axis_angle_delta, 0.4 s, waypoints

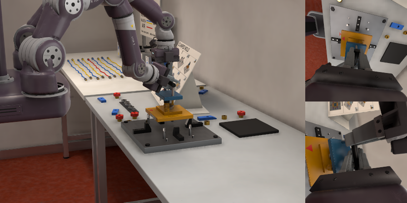R 549 54 200, 78 47 -41, 47 -1 88, 20. L 540 96 205, 0 -1 -100, 100 0 0, 16. Base. Camera -70 -1571 592, 31 92 -26, 95 -32 -1

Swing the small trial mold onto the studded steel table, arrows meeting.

right position: -0.3 0.0 -0.6; rotation: -0.94 -0.07 -0.34 1.4; gripper: 0.0
left position: -0.2 0.1 -0.4; rotation: -0.98 -0.07 -0.19 1.4; gripper: 0.0
base: 0.0 0.0 0.0
